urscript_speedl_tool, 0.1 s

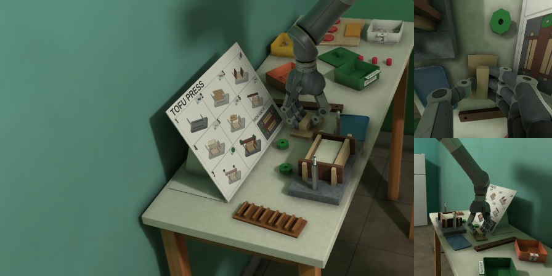R 187 978 1514, -2 100 1, -85 -2 52, 20, tips 0 -24 175, 30 19 178, 0 19 178, -30 20 177. Base. Camera 1015, -7 55 83, 99 12 0

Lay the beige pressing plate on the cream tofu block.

speedl(in_tool([0.000, 0.001, -0.033, 0.00, 0.00, 0.00]), a=5)
rq_move(246)
set_thumb([0.000, 0.000, 0.000])
set_index([0.000, 0.000, 0.000])
set_middle([0.000, 0.000, 0.000])
set_ring([0.000, 0.000, 0.000])
set_base([0.000, 0.000, 0.00])
